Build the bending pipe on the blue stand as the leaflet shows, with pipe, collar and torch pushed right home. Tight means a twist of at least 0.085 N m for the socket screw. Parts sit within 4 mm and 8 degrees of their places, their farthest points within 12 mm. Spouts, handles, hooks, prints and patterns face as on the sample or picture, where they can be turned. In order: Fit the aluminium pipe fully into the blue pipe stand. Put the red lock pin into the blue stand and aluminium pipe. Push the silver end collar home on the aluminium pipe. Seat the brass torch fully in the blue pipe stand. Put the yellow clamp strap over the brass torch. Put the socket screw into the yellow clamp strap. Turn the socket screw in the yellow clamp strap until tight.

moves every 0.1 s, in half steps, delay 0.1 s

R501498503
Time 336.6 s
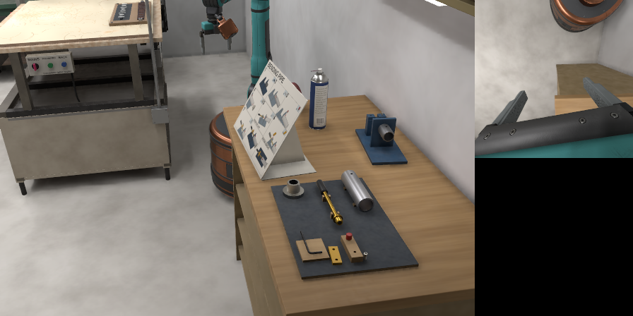C529 R470663790500600500594500534110

B501499500
B503495500
B505490500
B508484500
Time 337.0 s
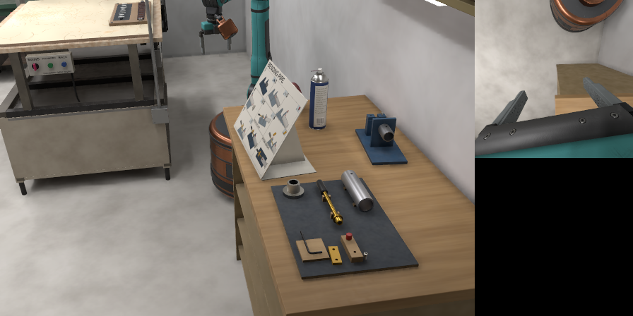C529 R469663790500600500594500534110

B511478500
B514473500
B517468500
B519463500
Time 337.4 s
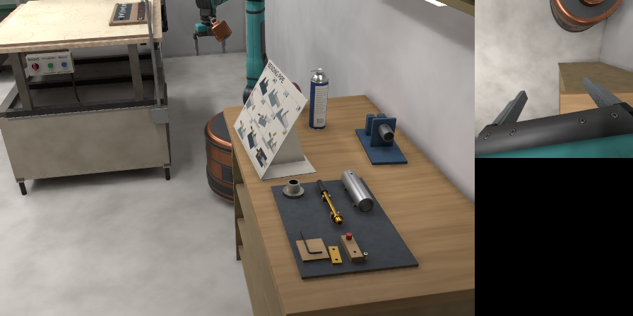C529 R462663782500600500594500534110

B522458500
B524454500
B526450500
B528446500
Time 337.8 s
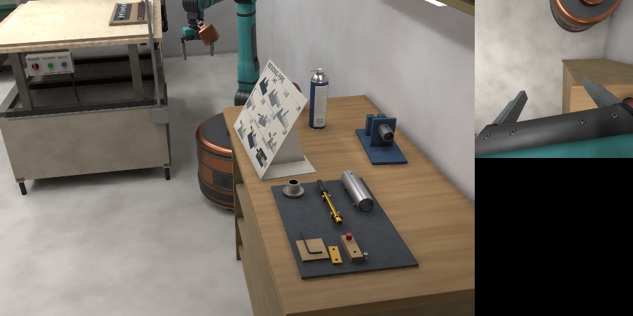C529 R449663768500600500594500534110

B530443500
B531439500
B533436500
B534434500
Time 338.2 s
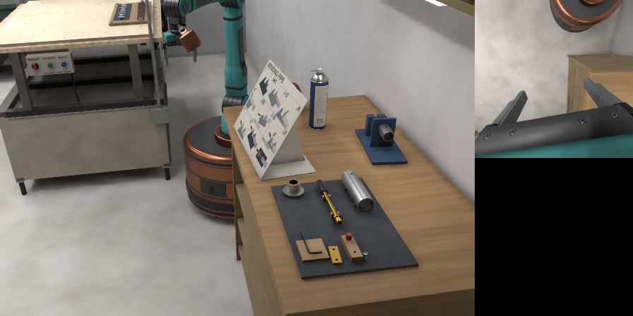C529 R431663749500600500594500534110

B535432500
B536430500
B537429500
B538429500
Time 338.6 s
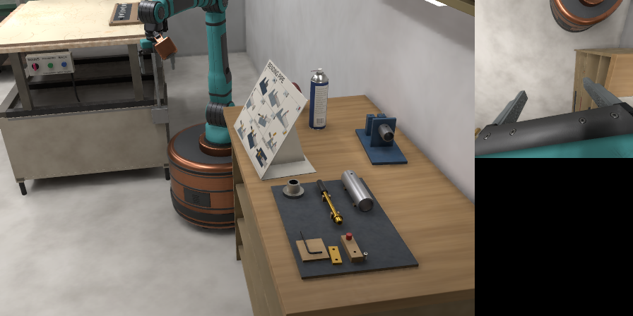C529 R410663727500600500594500534110

B537428500
B537428500
B537428500
B537429500
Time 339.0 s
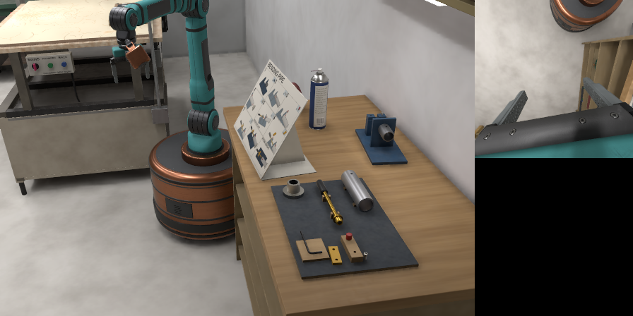C529 R389663703500600500594500534110

B536430500
B535433500
B534435500
B532437500
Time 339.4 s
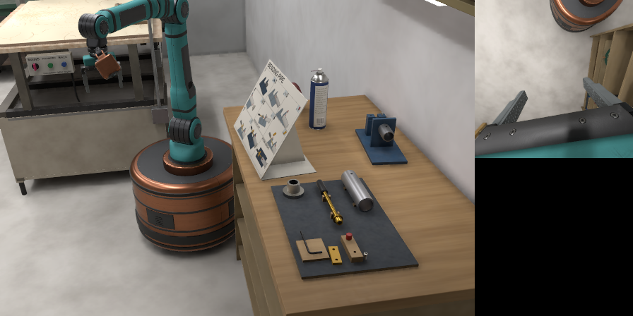C529 R368663680500600500594500534110

B531440500
B529443500
B528447500
B525451500
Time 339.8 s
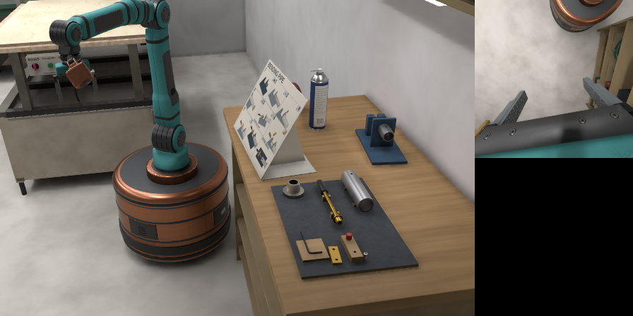C529 R350663661500600500594500534110

B523456500
B521460500
B519465500
B516469499
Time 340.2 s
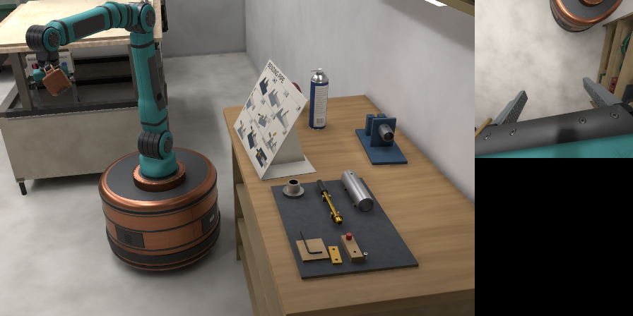C529 R336663646500600500594500534110

B513475500
B510480500
B507486500
B505491500
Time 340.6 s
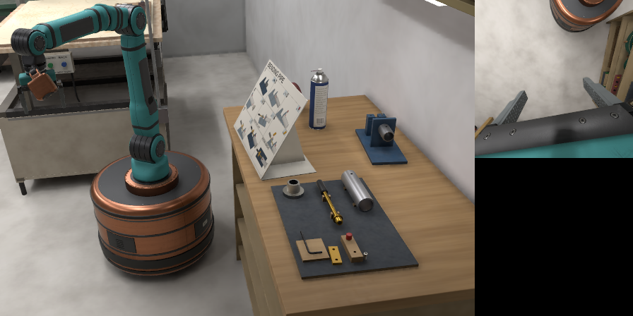C529 R329663638500600500594500534110

hold
hold
hold
hold
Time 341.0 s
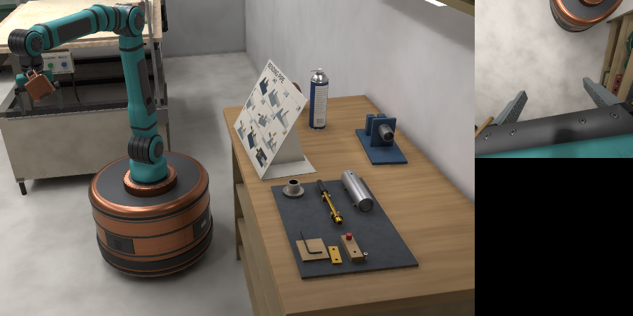C529 R328663637500600500594500534110

hold
hold
B502498503
B506494509
B511489516
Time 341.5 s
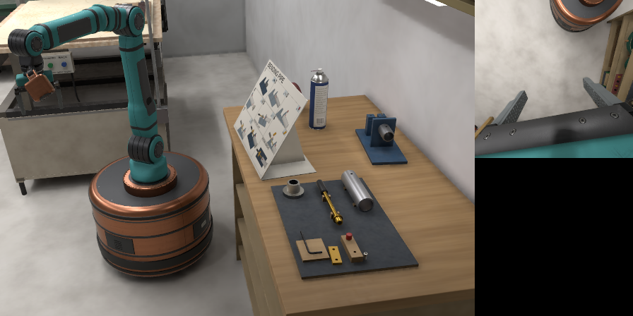C529 R328663637500600500594500534110

B516484522
B521480528
B525476534
B529472540
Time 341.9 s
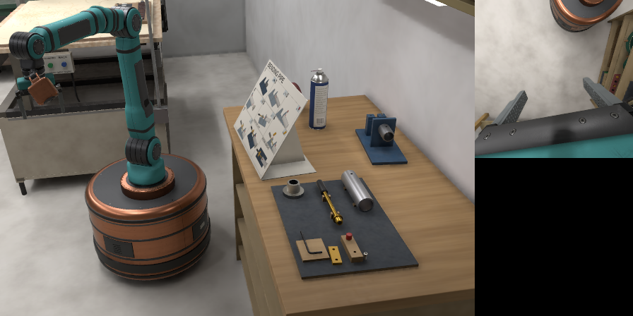C529 R333663627500600500592500539110

B533468546
B538465552
B542462556
B545459561
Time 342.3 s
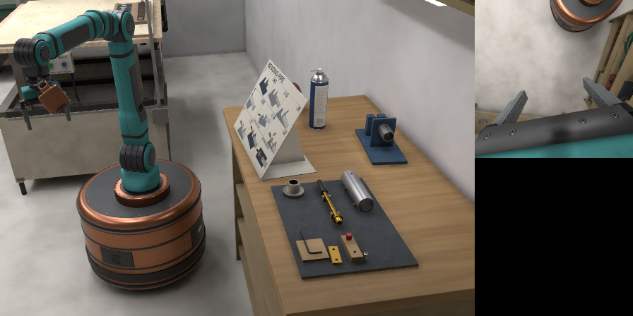C529 R345663606500600500586500550110

B548456565
B551454569
B553452571
B556450574
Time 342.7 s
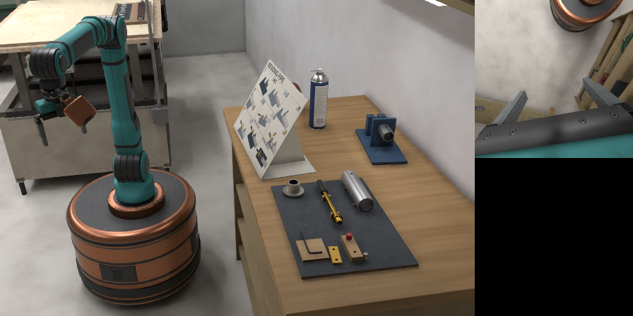C529 R367663580500600500576500565110

B558449577
B559448579
B560447580
B560446581
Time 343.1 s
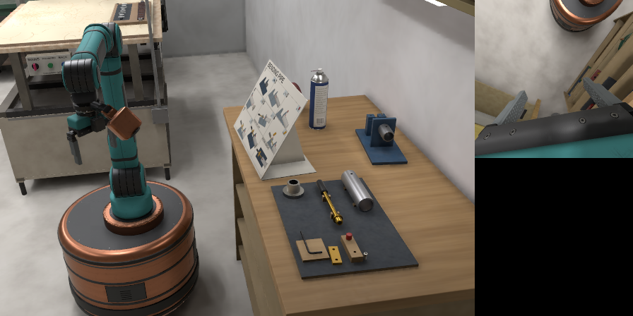C529 R399663553500600500561500579110

B561446581
B560447581
B560447580
B559448579
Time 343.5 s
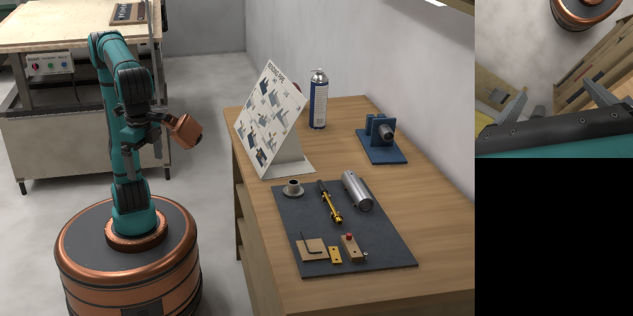C529 R438663534500600500542500591110

B557449576
B555451574
B553453571
B550455568
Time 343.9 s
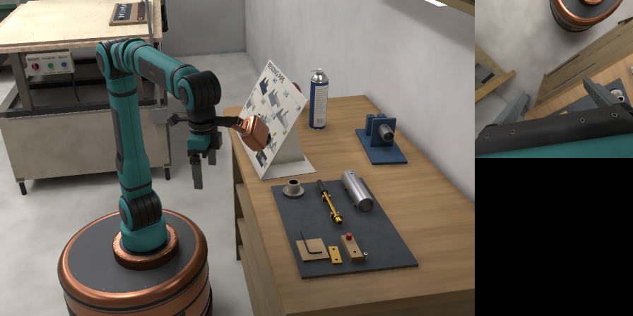C529 R478663523500600500521500598110

B547457563
B544460559
B541463555
B536466550
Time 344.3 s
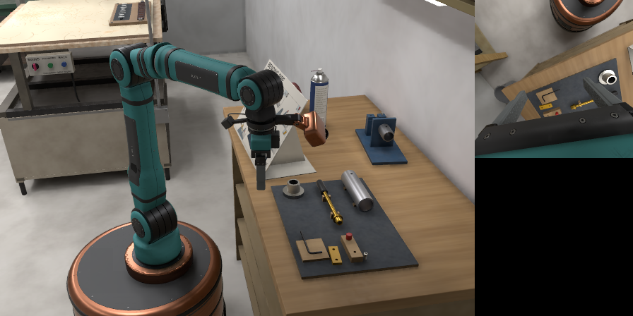C529 R513663521500600500504500600110

B532469545
B528473539
B524477533
B519482526
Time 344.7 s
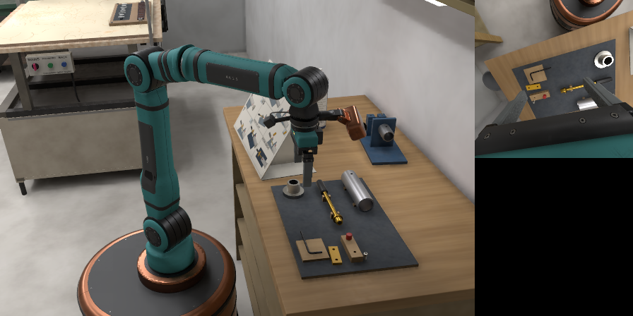C529 R538663524500600500491500600110

B514486520
B510490514
B505494508
hold
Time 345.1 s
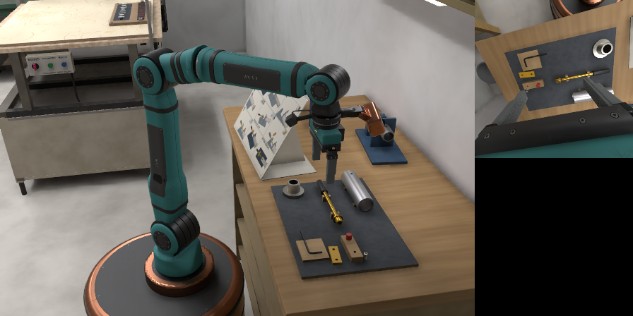C529 R549663526500600500485500599110

hold
hold
hold
R501500504
